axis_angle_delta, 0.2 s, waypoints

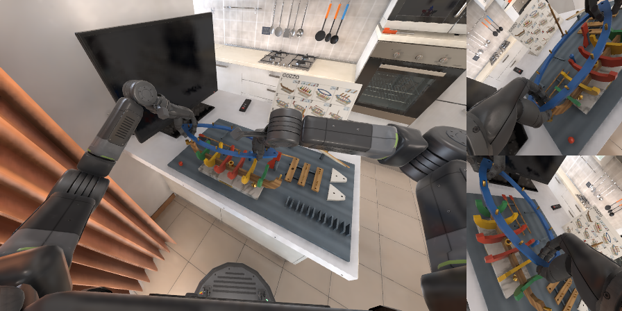R 456 -65 1083, 1 1 -100, 99 11 1, 11, tips 15 33 124, 24 59 126, 6 59 125, -10 43 56, -22 42 51. L 562 211 1082, 1 0 -100, -67 74 0, 12, tips 15 -33 124, 24 -59 125, 6 -60 125, -10 -43 56, -22 -42 51. Base. Head 3 47. Camera 73 5 1485, 68 3 -73, 5 -100 0

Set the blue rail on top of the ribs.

right position: -4.7 -1.3 -0.2; rotation: -0.01 0.12 -0.99 4.4; gripper: 0.0; thumb: 0.1 1.4 -0.4; index: -0.1 -0.8 -0.3; middle: 0.0 -0.5 -0.3; ring: 0.0 0.0 0.0; little: 0.0 0.0 0.0
left position: -2.8 -2.1 -0.1; rotation: -0.01 0.06 -1.00 4.3; gripper: 0.0; thumb: 0.1 -1.2 -0.4; index: -0.1 0.6 -0.1; middle: -0.1 0.5 -0.2; ring: 0.0 0.0 0.1; little: 0.0 0.0 0.0
base: 0.0 0.0 0.0
head: -0.1 -0.1
